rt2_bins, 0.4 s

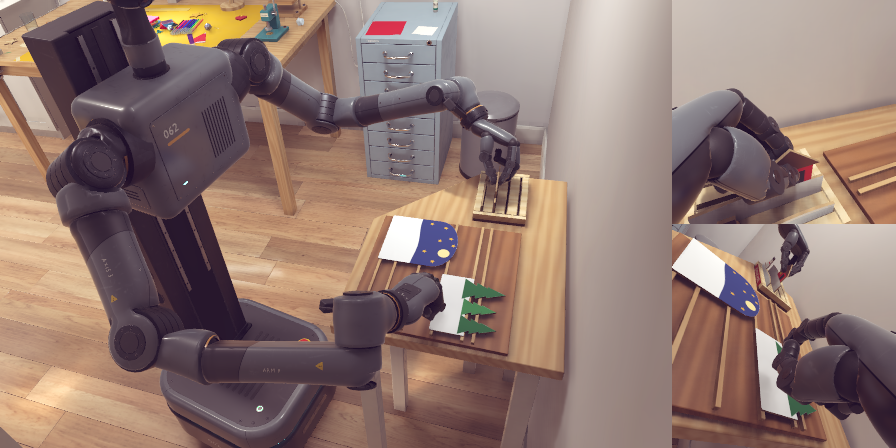R 613 -62 60, 18 28 -94, 16 94 30, 0, tips 35 77 94, 30 110 120, 6 40 65, -13 37 59. L 623 342 81, 19 -60 -78, -98 -15 -12, 0, tips 17 -40 123, 24 -55 124, 6 -53 124, -13 -42 56. Base. Camera 836 -617 805, -43 62 -65, 87 48 -11

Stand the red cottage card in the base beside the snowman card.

0 128 128 102 128 128 128 255 128 128 128 128 128 128 128 128 128 128 128 128 128 127 128 128 128 128 255 126 148 136 129 118 132 128 118 133 128 129 128 128 128 128
